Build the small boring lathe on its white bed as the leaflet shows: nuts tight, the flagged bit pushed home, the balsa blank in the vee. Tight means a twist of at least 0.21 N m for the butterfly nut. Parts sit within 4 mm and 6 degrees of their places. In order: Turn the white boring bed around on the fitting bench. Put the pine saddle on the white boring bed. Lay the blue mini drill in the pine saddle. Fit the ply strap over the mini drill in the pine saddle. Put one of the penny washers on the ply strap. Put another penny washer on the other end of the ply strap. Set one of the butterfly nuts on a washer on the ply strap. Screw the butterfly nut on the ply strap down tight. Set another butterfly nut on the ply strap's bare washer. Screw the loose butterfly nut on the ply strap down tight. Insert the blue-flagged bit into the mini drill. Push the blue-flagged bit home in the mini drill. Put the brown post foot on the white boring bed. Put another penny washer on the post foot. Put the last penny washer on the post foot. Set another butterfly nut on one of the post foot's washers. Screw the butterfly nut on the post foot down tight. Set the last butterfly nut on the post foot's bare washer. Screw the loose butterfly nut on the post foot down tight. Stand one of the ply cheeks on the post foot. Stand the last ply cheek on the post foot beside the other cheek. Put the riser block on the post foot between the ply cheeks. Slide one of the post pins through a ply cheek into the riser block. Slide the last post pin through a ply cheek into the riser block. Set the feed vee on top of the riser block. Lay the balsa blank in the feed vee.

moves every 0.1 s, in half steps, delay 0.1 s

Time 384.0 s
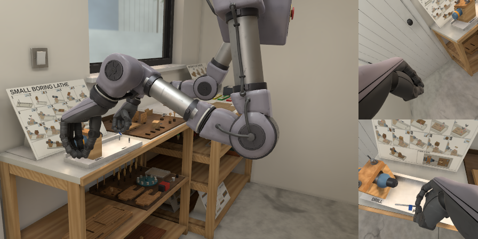C514 R444605579509582443427544552000t515539609i521551610m505544567r488541560l473539554e529547555 L444572434497599483593496463000t515459624i521449625m505450625r489449622l471448609e540551412

B504530474
B503523480
B502514488
hold
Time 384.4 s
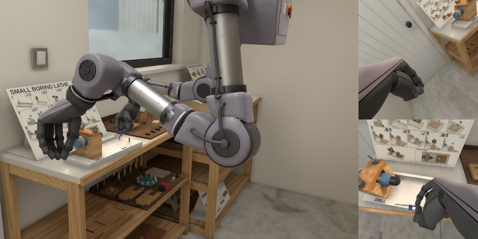C514 R445605575504582443431544558000t515539609i521551610m505544567r488541560l473539554e529547544 L434572431496599484589496455000t515459624i521449625m505450625r489449622l471448609e528551401

hold
hold
hold
hold
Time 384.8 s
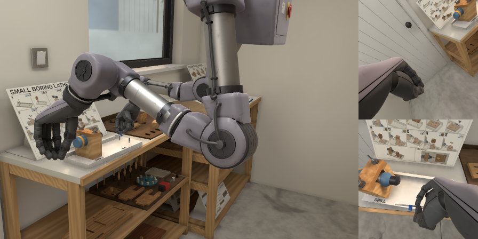C514 R446605575504582443432544558000t515539609i521551610m505544567r488541560l473539554e528547543 L433573431496599484589496455000t515459624i521449625m505450625r489449622l471448609e527551400

hold
R483500515 L491514511502502498500
R464500530500502500500 L479532523506504494500
R447496546502504500500 L461552547513506489500
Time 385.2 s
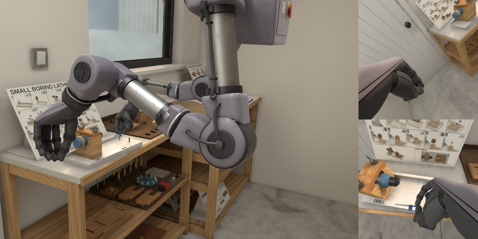C514 R444605577504582443432544558000t515539609i521551610m505544567r488541560l473539554e527547544 L432575432497599485589495454000t515459624i521449625m505450625r489449622l471448609e526551401

R445498542504506498500t501504499i500496497 L450568563517508487500
R455498521510508493500r500500499 L443578580521508483500
R468498498515508491500t501505498i499495496m500500499r500501498l500500499 L440582592527510482500
R485500487514504493500i499494496m500500497 L442574598529510482500
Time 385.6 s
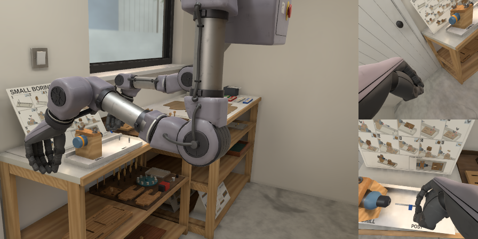C514 R433604583504584446436544563000t515539609i521551610m505544567r488541560l473539554e514539549 L422589447508600498585492448000t515459624i521449625m505450625r489449622l471448609e516554410

Rr500501498l500501498 L445566606531508482500
R500500502t501504498i499495497 L447554618533508482500
Rt501503499i500496498m500500501l500499500 L450546623533506482500
Rm500500502r500499501l500499501 L458532625533506484500
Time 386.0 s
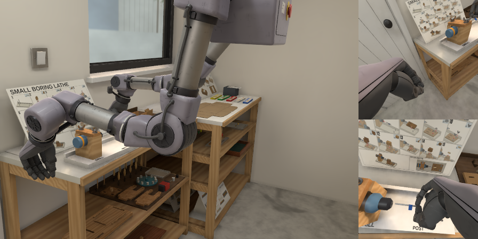C514 R432604582505586450437542566000t515539609i521551610m505544564r488542557l472540552e512538546 L411602471522596519580493441000t515459624i521449625m505450625r489449622l471448609e499554423

Ri500496497r500499502l500499502 L462522631535504484500
Rm500500502 L467508636535502482500
L474496628533502482500
L485490605525500486500
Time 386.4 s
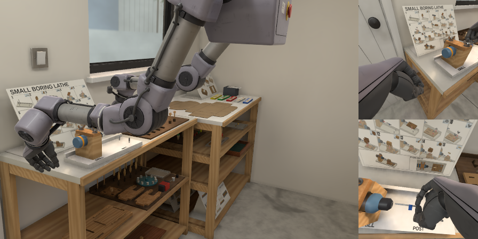C514 R432604582505586450437542566000t515539609i521551610m505544567r488541559l473539554e512538546 L404606499536585540578497437000t515459624i521449625m505450625r489449622l471448609e482548438

L491488579519500491500
L496488562515498491500
L496486562513498491500
L502490562512500493500
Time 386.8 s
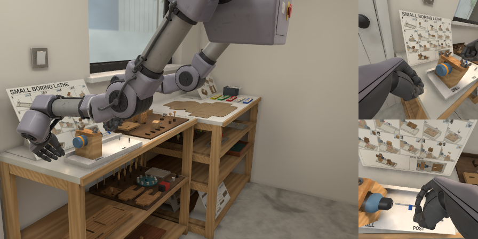C514 R432604582505586450437542566000t515539609i521551610m505544567r488541559l473539554e512538546 L403603516542575551578499437000t515459624i521449625m505450625r489449622l471448609e472540447

L510498559508500495500
L520506557504500498500
L525512552
L523510543
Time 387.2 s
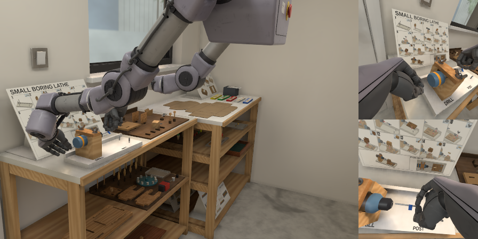C514 R432604582505586450437542566000t515539609i521551610m505544567r488541559l473539554e512538546 L405603529545571554577500437000t515459624i521449625m505450625r489449622l471448609e468535455

L516504529500498500500
L509500517
hold
Li500503499
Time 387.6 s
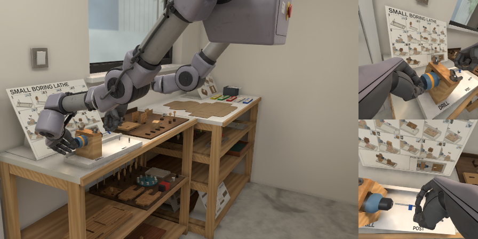C514 R432604582505586450437542566000t515539609i521551610m505544567r488541559l473539554e512538546 L408604534544571555578500437000t515459624i521449625m505450625r489449622l471448609e469533459

L502500502
Lt501496499
hold
R502500502
R504500504
hold
Lt500497499i500502500
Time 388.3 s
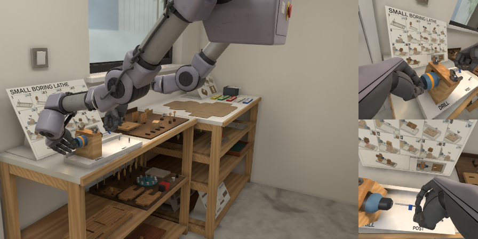C514 R432604582505586450437542566000t515539609i521551610m505544567r488541559l473539554e512539546 L408604534544571555578500437000t515459624i521449625m505450625r489449622l471448609e469533459

R500500500
hold
Li500501499
R500502500498498502500
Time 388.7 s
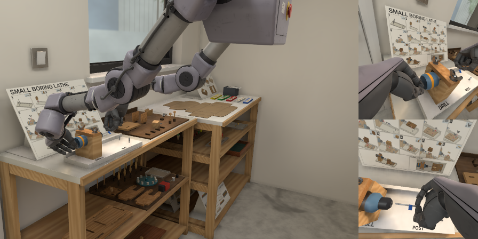C514 R433605582505586450437542566000t515539609i521551610m505544567r488541559l473539554e512539546 L408604534544571555578500437000t514460624i521450626m505450625r489449622l471448609e469533459

R500502500496496502500
hold
hold
hold
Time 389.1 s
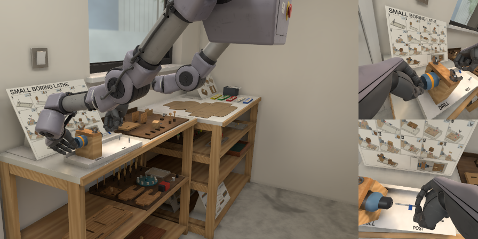C514 R432605582505585448436543564000t515539609i521551610m505544567r488541559l473539554e512538547 L408604534544571555578500437000t514459624i521449625m505450625r489449622l471448609e469533459

hold
R500500496
R497500492
R495500490
R495500492
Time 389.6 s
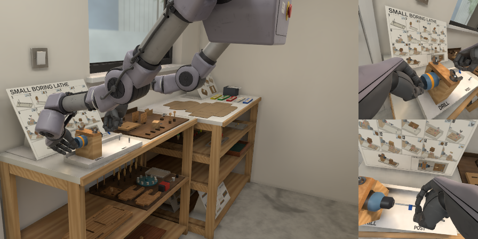C514 R432605581505585448436543564000t515539609i521551610m505544567r488541559l473539554e512538546 L408604534544571555578500437000t514459624i521449625m505450625r489449622l471448609e469533459

R495500490
R495500490
hold
hold
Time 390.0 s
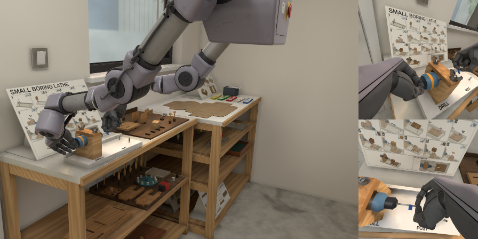C514 R431605580505586448436543564000t515539609i521551610m505544567r488541559l473539554e512538545 L408604534544571555578500437000t514459624i521449625m505450625r489449622l471448609e469533459

Rr500500501
Rt501504498i499495497m500500499r500501500
Rt502506497i500493495
Rt503512493i499488491r500500499
Rt504520488i499482485m500500499l500500499
Rt505522485i499479482m500500498r500500498l500501498
Rm500500497r500501498
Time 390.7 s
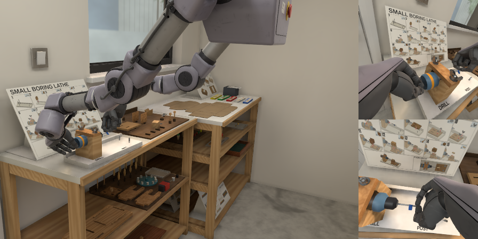C514 R431605579505585448436543564000t515539609i521551610m505544566r488542559l473539554e512538545 L408604534544571555578500437000t514459624i521449625m505450625r489449622l471448609e469533459

Rt505522486r500501498l500501498
Rm500501498
Rr500500499
hold
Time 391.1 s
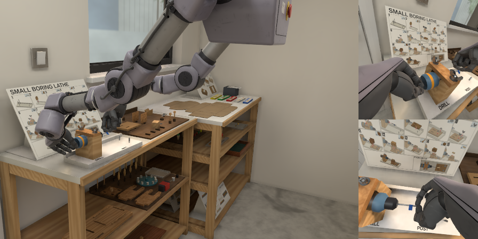C514 R431605579505586448436543564000t515540609i521551610m505545563r488543557l472540551e512538545 L408604534544571555578500437000t514459624i521449625m505450625r489449622l471448609e469533459

hold
R500500498
R498500494
R495500490
R493500488
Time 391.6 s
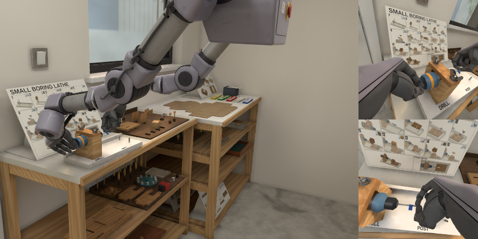C514 R431605579506586449436543564000t514541609i521551610m505545563r488543556l472540551e512538545 L408604534544571555578500437000t514459624i521449625m505450625r489449622l471448609e469533459

R493498486
R493498484
R495500484
R495500482
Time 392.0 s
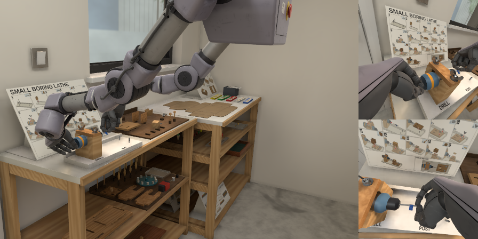C514 R430605578506586449436542564000t514542608i521551610m505545563r488543556l472540551e511538544 L408604534544571555578500437000t514459624i521450625m505450625r489449622l471448609e469533458

R495500482
R493500478 Lt501497499
hold
R493500482t508519488 Li500499501
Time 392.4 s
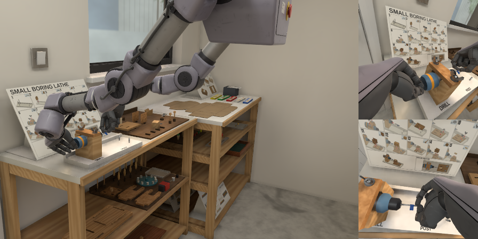C514 R430605576506586449436542565000t512542607i521551610m505545563r488543556l472540551e511539542 L408604534544571555578500437000t514460624i521452624m505450625r489449622l471448609e469534458

Li500498501
hold
Lt501496498
R493500482i499478480
R491500479
R490500477 Lt501497499i500497501
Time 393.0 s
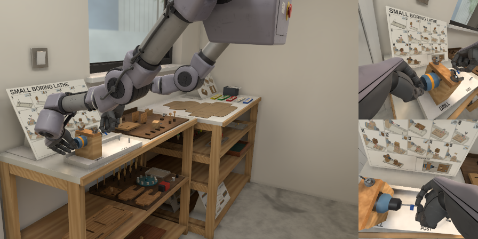C514 R430605576506586449437542565000t512542607i521551610m505545563r488543556l472540551e511539542 L408604534544571555578500437000t514461624i520452624m505451625r489449622l471448609e469534458

Rt507519487i498479482
Lt501496499
Li500495502
hold
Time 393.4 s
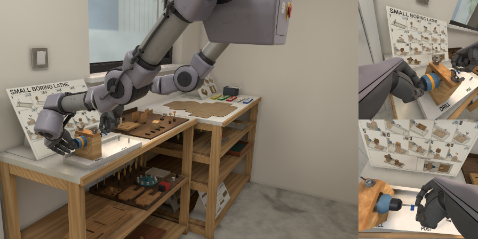C514 R429605575506586449437542565000t511543607i521551610m505545563r488543556l472540551e511539542 L407604533544571555578500437000t513462624i520454624m505451625r489449622l471448609e469534458

R497500490t504510495i499488492
R500500496t500500501i500499500 Lt501496498
R502500500t500499500i500501500 Li500495501
Li500495501
Rt501499499i500501499 Lt500497499
